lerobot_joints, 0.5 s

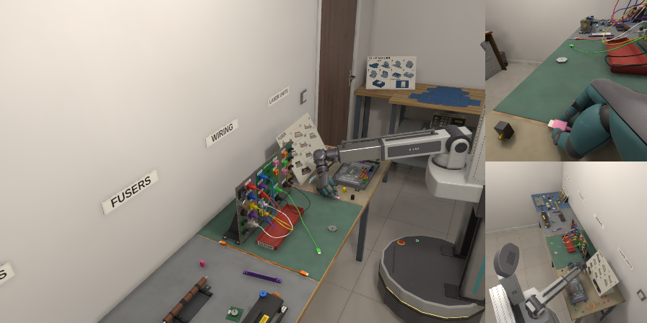R joints -16 82 191 51 -94 -49, 579 318 864, -63 14 -77, 23 97 -1, 0, tips 18 33 121, 16 60 122, 6 35 85, -8 31 77, -18 32 69. Torso joints 601. Base. Camera 367 1968 1964, 35 -81 -47, -93 -37 -6
{"j1.pos": -15.5, "j2.pos": 82.0, "j3.pos": 191.5, "j4.pos": 50.6, "j5.pos": -94.3, "j6.pos": -48.7, "grip.pos": 0, "thumb_x.pos": 18.3, "thumb_y.pos": 32.8, "thumb_z.pos": 121.5, "index_x.pos": 16.2, "index_y.pos": 60.4, "index_z.pos": 121.9, "middle_x.pos": 6.5, "middle_y.pos": 35.4, "middle_z.pos": 85.0, "ring_x.pos": -8.4, "ring_y.pos": 31.0, "ring_z.pos": 77.0, "little_x.pos": -17.8, "little_y.pos": 31.8, "little_z.pos": 68.8, "t1.pos": 601.4, "forward.pos": 0.0, "left.pos": 0.0, "turn_left.pos": 0.0}

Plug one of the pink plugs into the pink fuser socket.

{"j1.pos": -15.4, "j2.pos": 83.1, "j3.pos": 189.6, "j4.pos": 50.8, "j5.pos": -94.9, "j6.pos": -48.0, "grip.pos": 0, "thumb_x.pos": 17.1, "thumb_y.pos": 48.6, "thumb_z.pos": 116.1, "index_x.pos": 18.2, "index_y.pos": 45.9, "index_z.pos": 117.7, "middle_x.pos": 6.6, "middle_y.pos": 32.5, "middle_z.pos": 77.2, "ring_x.pos": -8.3, "ring_y.pos": 29.1, "ring_z.pos": 69.8, "little_x.pos": -15.4, "little_y.pos": 29.9, "little_z.pos": 60.6, "t1.pos": 601.1, "forward.pos": 0.0, "left.pos": -0.2, "turn_left.pos": 0.0}
